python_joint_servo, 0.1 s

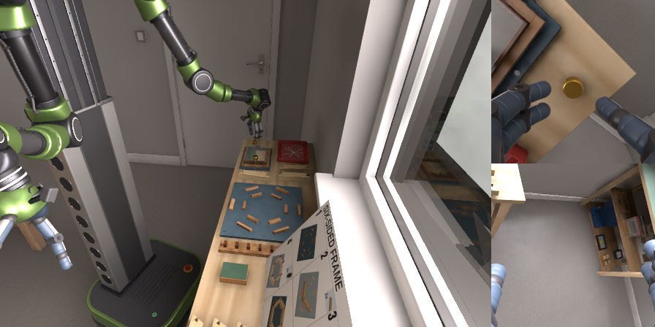R joints 52 -17 135 22 -109 23, 347 -473 318, 53 -50 -68, 8 -77 63, 126, tips 0 -75 146, 12 74 147, -12 74 147. L joints 55 20 54 -42 -76 -80, 300 657 55, 0 0 -100, -80 60 0, 42, tips 0 30 145, 12 -29 147, -12 -29 146. Torso joints 792. Base. Camera 806 -595 722, -34 77 -53, 91 41 0
right.servo_j([0.909, -0.290, 2.362, 0.378, -1.906, 0.394])
right.gripper.move(0.126)
right.move_thumb(0.000, -0.075, 0.146)
right.move_index(0.012, 0.074, 0.147)
right.move_middle(-0.012, 0.074, 0.147)
left.servo_j([0.958, 0.343, 0.938, -0.727, -1.324, -1.404])
left.gripper.move(0.042)
left.move_thumb(0.000, 0.030, 0.145)
left.move_index(0.012, -0.029, 0.147)
left.move_middle(-0.012, -0.029, 0.146)
torso.move(0.792)
base.move(0.000, 0.000, 0.000)

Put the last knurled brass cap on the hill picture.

right.servo_j([0.908, -0.291, 2.360, 0.378, -1.904, 0.393])
left.servo_j([0.961, 0.351, 0.912, -0.729, -1.310, -1.394])
left.move_thumb(0.000, 0.030, 0.146)
left.move_index(0.012, -0.028, 0.147)
left.move_middle(-0.012, -0.029, 0.147)
